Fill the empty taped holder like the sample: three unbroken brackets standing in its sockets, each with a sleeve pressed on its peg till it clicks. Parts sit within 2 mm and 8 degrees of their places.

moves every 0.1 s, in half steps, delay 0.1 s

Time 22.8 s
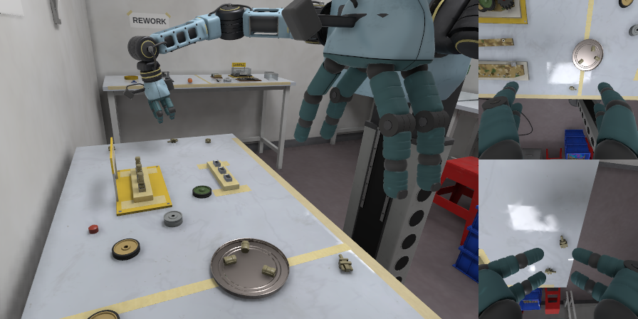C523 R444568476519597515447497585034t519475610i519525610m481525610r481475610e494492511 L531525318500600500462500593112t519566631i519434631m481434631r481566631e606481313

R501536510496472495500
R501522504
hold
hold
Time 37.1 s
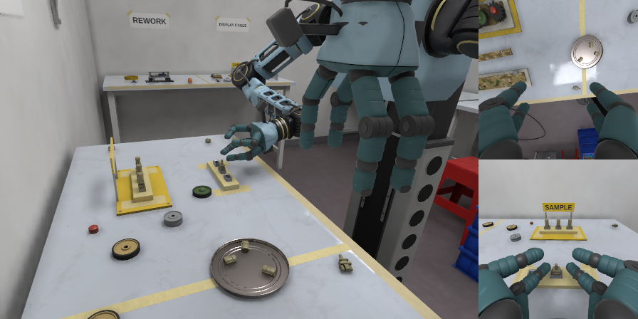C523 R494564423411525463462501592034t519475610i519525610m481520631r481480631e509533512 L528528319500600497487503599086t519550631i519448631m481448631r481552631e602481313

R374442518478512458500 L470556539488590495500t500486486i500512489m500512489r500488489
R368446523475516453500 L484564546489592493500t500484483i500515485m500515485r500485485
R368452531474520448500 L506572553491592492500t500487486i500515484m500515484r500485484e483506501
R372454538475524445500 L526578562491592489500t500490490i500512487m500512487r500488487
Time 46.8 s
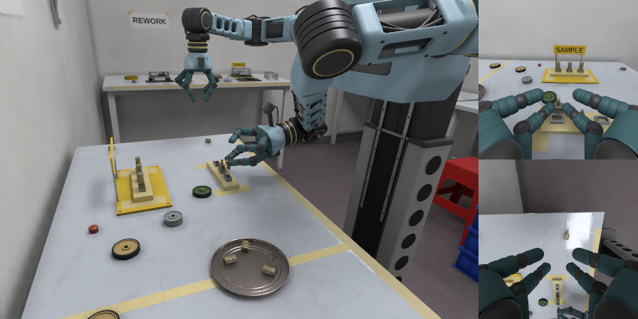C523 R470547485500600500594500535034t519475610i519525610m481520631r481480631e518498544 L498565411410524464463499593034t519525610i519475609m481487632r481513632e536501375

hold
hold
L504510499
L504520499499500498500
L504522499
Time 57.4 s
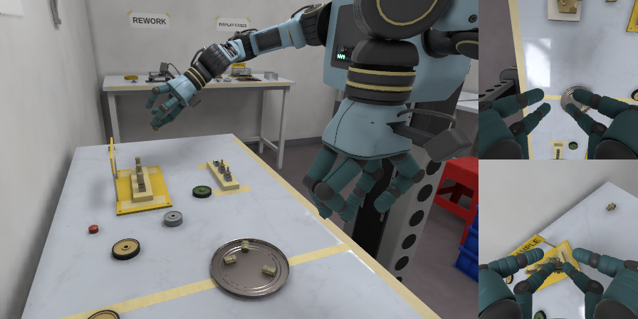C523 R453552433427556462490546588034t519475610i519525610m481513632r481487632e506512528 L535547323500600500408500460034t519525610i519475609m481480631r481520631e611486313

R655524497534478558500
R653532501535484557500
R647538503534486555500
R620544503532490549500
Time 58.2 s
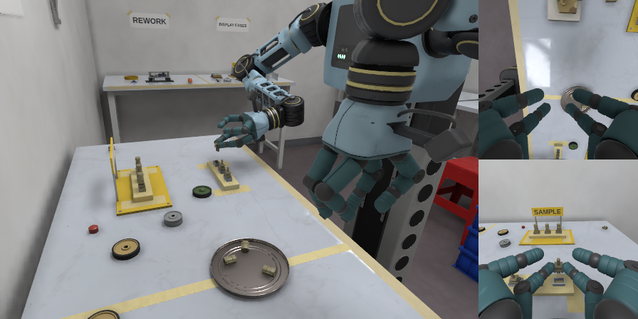C523 R491563432410524464463500593034t519475610i519525610m481513632r481487632e512531520 L535547323500600500408500460034t519525610i519475609m481480631r481520631e611486313

R494512500
hold
hold
R501500502
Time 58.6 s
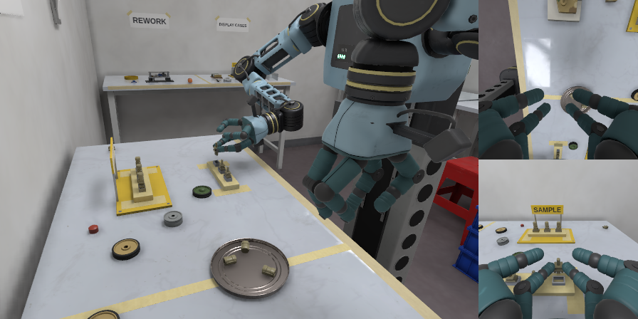C523 R490565431410524464463500593034t519475610i519525610m481513632r481487632e512532519 L535547323500600500408500460034t519525610i519475609m481480631r481520631e611486313

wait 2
R505512503500498500500
R508524506
R508526506
R505520503500498500500
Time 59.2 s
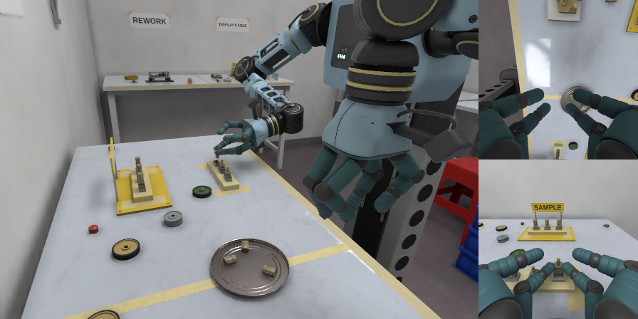C523 R491568432410524464462500593034t519475610i519525610m481513632r481487632e513532519 L535547323500600500408500460034t519525610i519475609m481480631r481520631e611486313

R501512502
R497508500
R497506500
R497504500
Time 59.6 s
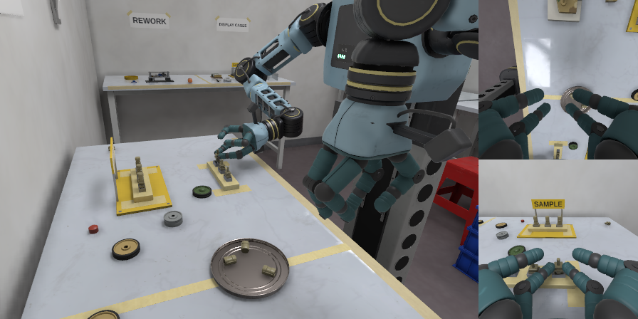C523 R490570432410524463462499592034t519475610i519525610m481513632r481487632e513533519 L535547323500600500408500460034t519525610i519475609m481480631r481520631e611486313

R498504501
R500504503
R501506502
R503508503
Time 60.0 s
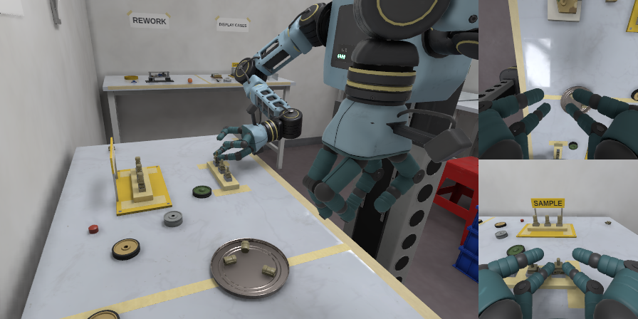C523 R490571432410524463462499592034t519475610i519525610m481513632r481487632e513533519 L535547323500600500408500460034t519525610i519475609m481480631r481520631e611486313

R503508503
R501506502
R501504502
hold
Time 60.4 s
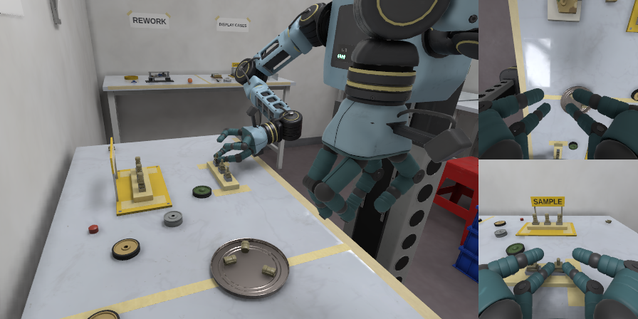C523 R490572432410524463462499592034t519475610i519525610m481513632r481487632e513533519 L535547323500600500408500460034t519525610i519475609m481480631r481520631e611486313

hold
hold
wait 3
R500500503
hold
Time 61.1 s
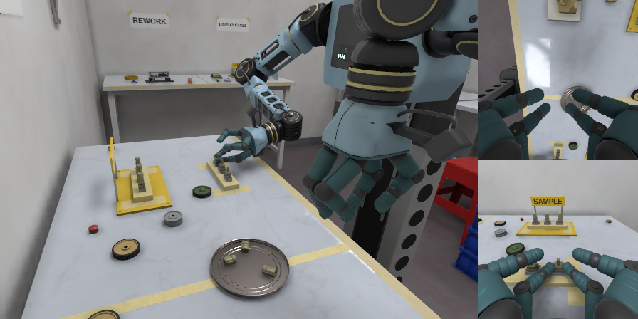C523 R490572432410524463462499592034t519475610i519525610m481513632r481487632e513533519 L535547323500600500408500460034t519525610i519475609m481480631r481520631e611486313

hold
Rm500505499r500495499
Rm500504499r500496499
Rm500504499r500496499
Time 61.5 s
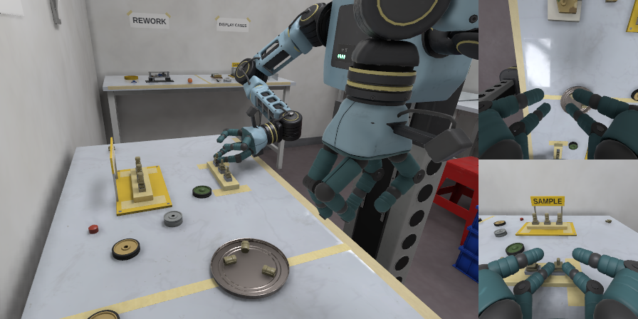C523 R490572432410524463462499592034t519475610i519525610m481515631r481486631e513533519 L535547323500600500408500460034t519525610i519475609m481480631r481520631e611486313

Rm500506500r500494500
Rm500504500r500496500
Rm500502500
hold
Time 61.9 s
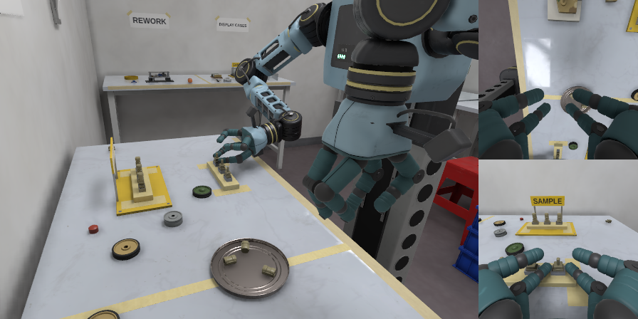C523 R490573432410524463462499592034t519475610i519525610m481520631r481480631e513533519 L535547323500600500408500460034t519525610i519475609m481480631r481520631e611486313

hold
hold
R515484508 L491500508503508500500
R522468513 L480502517508514501500
R507452515 L462512530511522501500e453480501
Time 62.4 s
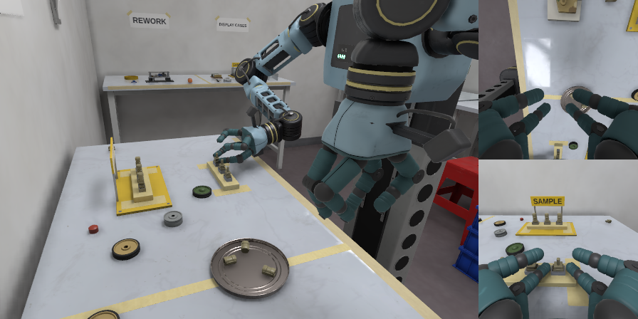C523 R491571432410524463462499592034t519475610i519525610m481520631r481480631e513533520 L534547324500600501407501462034t519525610i519475609m481480631r481520631e609485313

R478444511497502497500 L447526543514526501500e436476502
R433440507490506482500 L429542555515530503500
R397438506483510467500 L415556564518532503500
R376442509478512458500 L412570570520534504500
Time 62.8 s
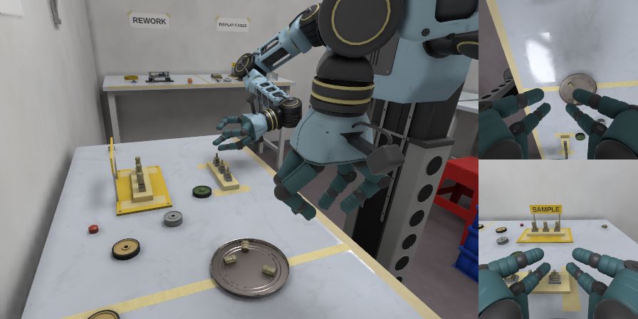C523 R485562434411529464464505593034t519475610i519525610m481520631r481480631e511525525 L524552331501599510402503478034t519525610i519475609m481480631r481520631e595482314

R371446512475516453500 L415576570519534507500
R375452520476520450500 L431576558518530509500
R382454525476524447500 L448568544514524507500
R394460533475528445500 L470556526508514506500
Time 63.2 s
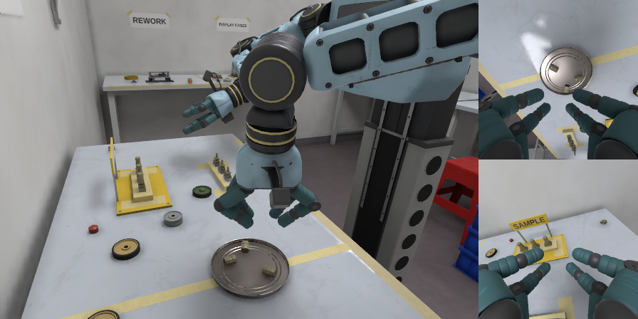C523 R462553436419549468479527594034t519475610i519525610m481520631r481480631e508513530 L510566343502598521400503498034t519525610i519475609m481480631r481520631e578486318

R407464542475532443500 L483542514505508506500
R429470558475540437500 L495524507
R453472574477546433500
R487480587481552432500
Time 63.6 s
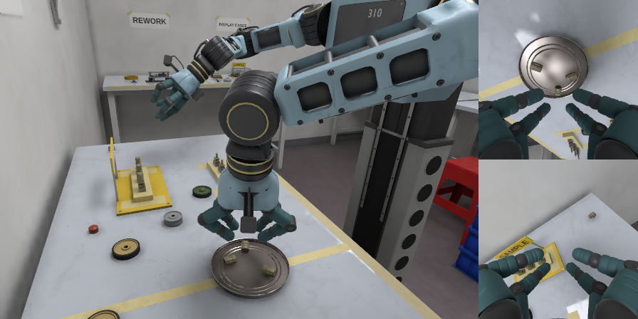C523 R445548445435572474512543589034t519475610i519525610m481520631r481480631e507506532 L506573345501597524400500504034t519525610i519475609m481480631r481520631e575489319

R519486597484556432500 L503498500500500500500
R551494606490558435500
R573498611495558439500
R588502609500558442500
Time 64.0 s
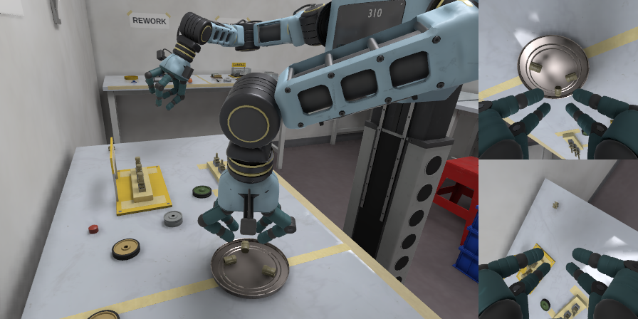C523 R449546463461591484558537573034t519475610i519525610m481520631r481480631e511501538 L506573345501597524400500504034t519525610i519475609m481480631r481520631e575489319

R595504603504558446500
R587504586509554453500
R571506568510546460500
R548506544510534468500 L500500500
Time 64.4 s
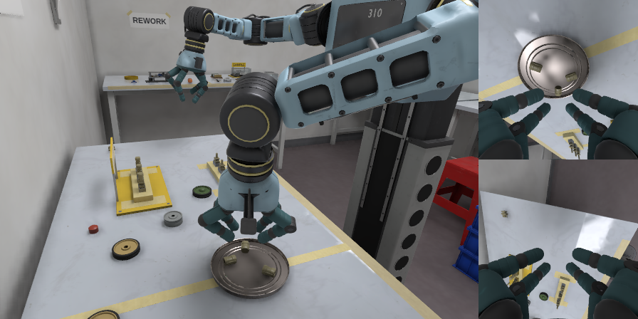C523 R465546480487599494587514547034t519475610i519525610m481520631r481480631e519497545 L506573345501597524400500504034t519525610i519475609m481480631r481520631e575490319

R528504524509524477500
hold
R508500503
R506500500r500501500
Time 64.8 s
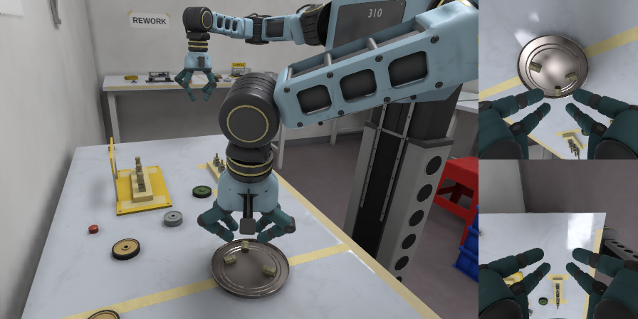C523 R470547485499600499594501535034t519475610i519525610m481520631r481480631e518497545 L506573345501597524400500504034t519525610i519475609m481480631r481520631e575490319

hold
R503500500
hold
hold
hold
